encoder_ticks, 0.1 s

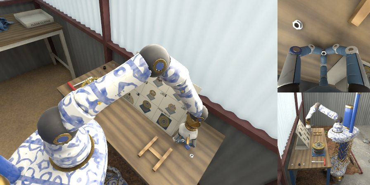R joints 53 57 -19 91 28 36 -138, 268 -468 0, 1 -1 -100, 62 79 0, 12, tips 0 -14 132, 12 7 132, -12 7 132. Torso joints 576. Base. Camera -161 -244 756, 69 5 -72, 15 -99 7
2646,2698,1829,3080,2366,2460,478,12,0,-14,132,12,7,132,-12,7,132,576,0,0,2048

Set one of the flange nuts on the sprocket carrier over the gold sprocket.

2642,2674,1823,3089,2357,2473,483,0,0,-12,131,8,5,129,-7,4,129,576,0,0,2048
